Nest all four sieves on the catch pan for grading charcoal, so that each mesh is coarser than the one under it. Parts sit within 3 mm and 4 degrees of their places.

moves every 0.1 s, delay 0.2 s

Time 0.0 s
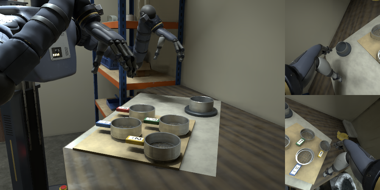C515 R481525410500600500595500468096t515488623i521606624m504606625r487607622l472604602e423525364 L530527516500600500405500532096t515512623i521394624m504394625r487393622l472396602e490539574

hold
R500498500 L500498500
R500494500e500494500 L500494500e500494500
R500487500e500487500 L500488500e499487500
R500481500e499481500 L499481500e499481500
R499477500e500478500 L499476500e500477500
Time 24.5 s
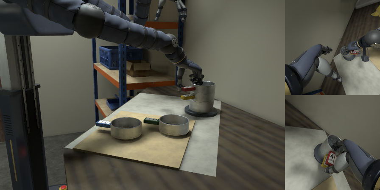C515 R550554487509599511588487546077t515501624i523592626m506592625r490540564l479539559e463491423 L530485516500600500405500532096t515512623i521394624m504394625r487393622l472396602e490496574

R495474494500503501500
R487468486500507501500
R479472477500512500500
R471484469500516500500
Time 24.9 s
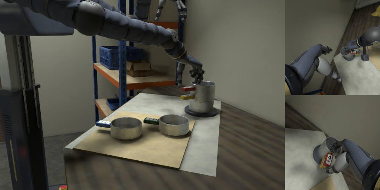C515 R550548486508599511589488544077t515501624i523592626m506592625r490540566l479539560e464489419 L531485516500600500405500532096t515512623i521394624m504394625r487393622l472396602e490496574

R467495465500519501500e481506461
R466500465500519501500e480507465
R466504465500519501500e478510470
R466508465500519501500e477511473
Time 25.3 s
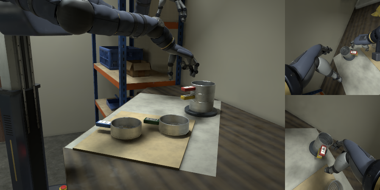C515 R539539474511599509596487524077t515501624i523592626m506592625r490540566l479539560e458489402 L530485516500600500405500532096t515512623i521394624m504394625r487393622l472396602e490496574

R466514465500519501500
R466522465499519501500
R469529467499518501500
R472534471500516501500
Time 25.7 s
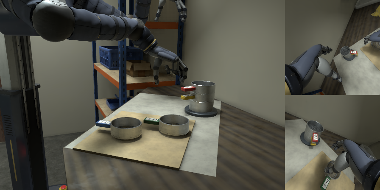C515 R525542459513599506599487496077t515501624i523592626m506592625r490540566l479539560e448494390 L530485516500600500405500532096t515512623i521394624m504394625r487393622l472396602e490496574

R478531477500512501500
R485522484499509501500e487509495
R491513490499505501500e494503497
hold
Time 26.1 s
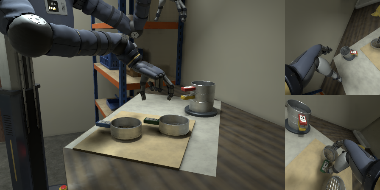C515 R513555446513599503596488473077t515501624i523592626m506592625r490540566l479539560e437502385 L530485516500600500405500532096t515512623i521394624m504394625r487393622l472396602e490496574

hold
R500500500500500500500
hold
hold
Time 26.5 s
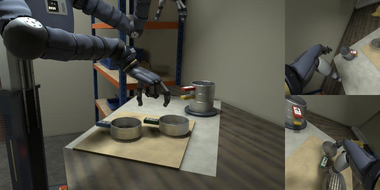C515 R511558444513599502594488469077t515501624i523592626m506592625r490540566l479539560e436503384 L531485516500600500405500532096t515512623i521394624m504394625r487393622l472396602e490496574

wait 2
R500509500
R500518500
R499526500
R499528501
R500525501e499508507
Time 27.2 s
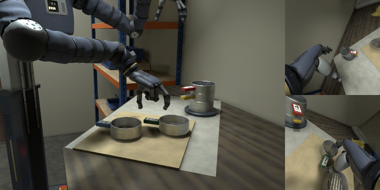C515 R511562443513599502594488469077t515501624i523592626m506592625r490540566l479539560e435504385 L530485516500600500405500532096t515512623i521394624m504394625r487393622l472396602e490496574

R500519500
R500510499
hold
hold
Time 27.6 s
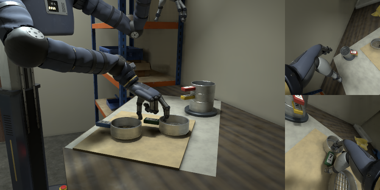C515 R511572444513599502594488469077t515501624i523592626m506592625r490540566l479539560e434508387 L531485516500600500405500532096t515512623i521394624m504394625r487393622l472396602e490496574

Rt500504500i500498500m500496500
Rt500512500i500490500m500488500
Rm500488500
Rt500511500i500490500m500490500
Rt500499500i500502500m500499500
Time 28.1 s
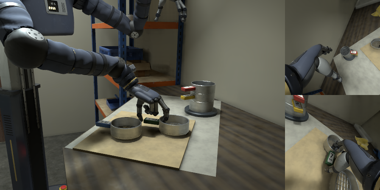C515 R511573444513599502594488469068t515505625i523589626m506587625r490540566l479539560e434508387 L530485516500600500405500532096t515512623i521394624m504394625r487393622l472396602e490496574

Rt501510500i500498500m500495499r500501499l500500499
Rt502523497i499492499m500490497r500500497l501500497
Rt502531494i499486498m500485496
Rr500500497l501501497
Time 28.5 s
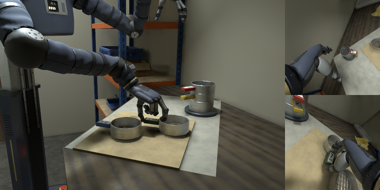C515 R511573444513599502594488469057t515511625i523583626m506582626r490540565l479539559e434508387 L530485516500600500405500532096t515512623i521394624m504394625r487393622l472396602e490496574

Rt501531493i499484498m499482496r500500497l501500497
Rr500500497l500500498
Rr500500497l500500498
Rt502529494i500486498m500483496r500501497l500500498
R500498500t501528495m500484497l500501498
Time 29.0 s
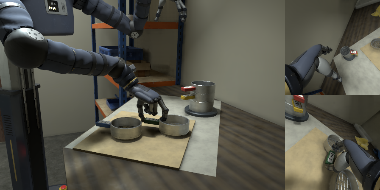C515 R511573444513599502594489469055t515512624i523582625m506582625r490540561l479539555e434508387 L531485516500600500405500532096t515512623i521394624m504394625r487393622l472396602e490496574

R500489500t501527495i500488499r499501498
R500478500t501526496m499485497l500501499
R500464500t501525496i499489499m499486497r500501499l500501499
R499453500t501524496i499489499e508481490
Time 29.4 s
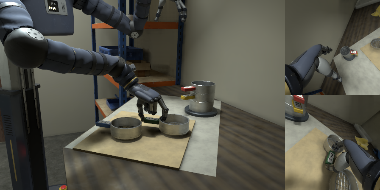C515 R511571444513599502594489469055t515512624i524582625m507581626r490541558l479540552e434508387 L531485516500600500405500532096t515512623i521394624m504394625r487393622l472396602e490496574

R500447500t501524496i500490499r500501499l500501499e510477489
R501446501r499501499e511478492
R506447506500497500500t501525496i500489499r499501499e514478496
R512450513500493500500e518477501
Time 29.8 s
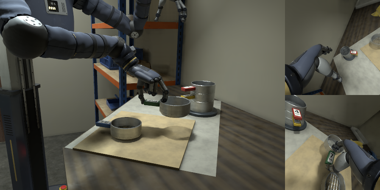C515 R511553444513599502594488469055t515512624i523582625m506581626r490542557l478541551e436501383 L530485516500600500405500532096t515512623i521394624m504394625r487393622l472396602e490496574

R521463523500488500500
R528478531499484500500
R532490535500481500500
R533496535500481499500
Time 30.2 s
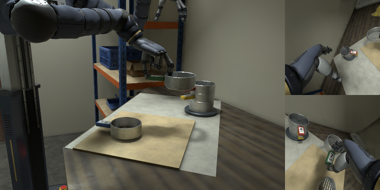C515 R516533449513599503597488478055t515512624i524582625m506581626r490543556l478542551e444492383 L530485516500600500405500532096t515512623i521394624m504394625r487393622l472396602e490496574

R532499534500481499500e521491523
R532500534500481499500e521489525
R532500535501481499500e521490528
R532500535501481499500
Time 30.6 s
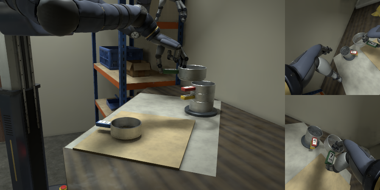C515 R530531464511599506599489506055t515512624i524582625m507581626r490543556l478542551e453488393 L531485516500600500405500532096t515512623i521394624m504394625r487393622l472396602e490496574

R532499533501482499500
R529499530500484499500
R522499523500487499500
R514500516501491499500
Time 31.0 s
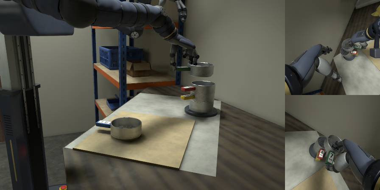C515 R543531479508599509594489533055t515512624i524582625m507581626r490543556l478542551e462484407 L531485516500600500405500532096t515512623i521394624m504394625r487393622l472396602e490496574

R507500507
hold
hold
R500500500500500499500
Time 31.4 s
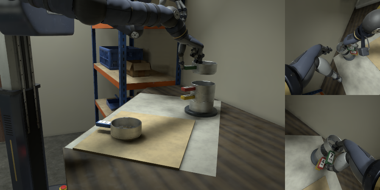C515 R550531487507599510588489546055t515512624i524582625m507581626r490543556l478542551e466482417 L531485516500600500405500532096t515512623i521394624m504394625r487393622l472396602e490496574

hold
hold
hold
hold
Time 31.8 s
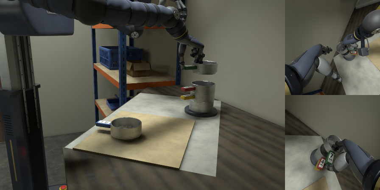C515 R550531487508599510588488546055t515512624i524582625m507581626r490543556l478542551e466482417 L531485516500600500405500532096t515512623i521394624m504394625r487393622l472396602e490496574

R499508500
R499518500499500499500
R499523500
R499522501
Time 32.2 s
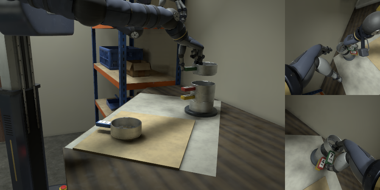C515 R550534487508599510588488546055t515512624i524582625m507581626r490543556l478542551e465483417 L530485516500600500405500532096t515512623i521394624m504394625r487393622l472396602e490496574

R499518500
R500511500
R500508499
R499507500
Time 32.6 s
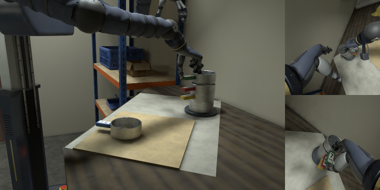C515 R550542487508599509588488546055t515512624i524582625m507581626r490543556l478542551e464488419 L531485516500600500405500532096t515512623i521394624m504394625r487393622l472396602e490496574

hold
hold
R500500499499500500500t502526495m499485496r500501500
hold
R500500500
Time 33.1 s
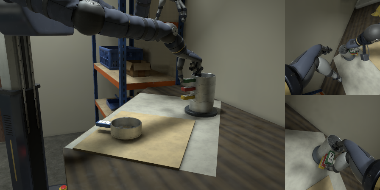C515 R550544487509599509588488546055t515512624i524582625m507581626r490543556l478542551e464489420 L531485516500600500405500532096t515512623i521394624m504394625r487393622l472396602e490496574

Rt501520497i499491499m500489497
Rt500507500i500497500m500496500
Rt500499500i500501500m500501500
Rt500498500i500502500m500502500
Rt500498500i500504500m500503500
Rt500497500i500504500m500504500
Rt500491500i500509500m500509500r500498503l500499504
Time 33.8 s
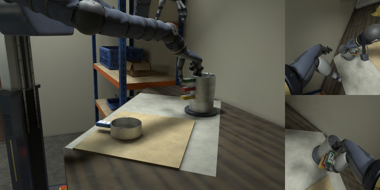C515 R550544487508599509588488546060t515509624i524584625m507583626r490543556l478542551e464489420 L530485516500600500405500532096t515512623i521394624m504394625r487393622l472396602e490496574

Rt500493500i500506500r500499503l500499503
Rr500498506l501498506
Rr500499504l501499503
Rr500500502l500500503
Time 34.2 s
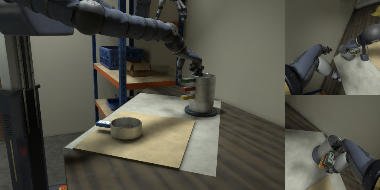C515 R550545487509599509588488546076t515501624i524592625m507592626r490542559l478541554e464489420 L531485516500600500405500532096t515512623i521394624m504394625r487393622l472396602e490496574

Rr500500502l500500502
Rr500500502
Rr500500502
R500500500r500500502l501500501
R500499500e501496499
R500490500
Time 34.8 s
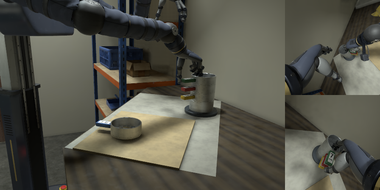C515 R550545487509599509588488546077t515501624i524592625m507592625r490541564l478539559e464489420 L531485516500600500405500532096t515512623i521394624m504394625r487393622l472396602e490496574

R498480498r500499501
R490471494500503500500
R480467487500506500500
R468476480501509500500
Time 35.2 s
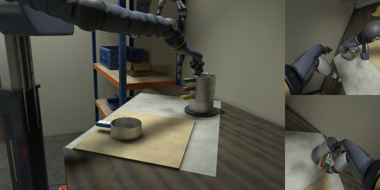C515 R549539486509599508588488545077t515501624i524592625m507593625r490540566l479539559e465487418 L531485516500600500405500532096t515512623i521394624m504394625r487393622l472396602e490496574

R459490474501511501500
R454499471500513501500e478506459
R453502471500513501500
R454505472500513501500
